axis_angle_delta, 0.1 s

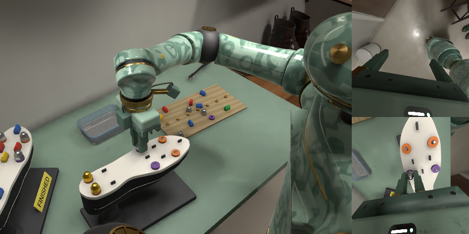R 483 -95 185, 0 0 -100, -77 64 1, 18. L 202 579 301, 0 0 -100, 0 -100 0, 110. Base. Camera 273 466 787, 16 -74 -66, -97 -23 2

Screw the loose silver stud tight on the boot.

right position: 0.0 0.1 0.1; rotation: 0.01 0.01 -1.00 11.2; gripper: 2.9
left position: 0.0 0.0 0.0
base: 0.0 0.0 0.0
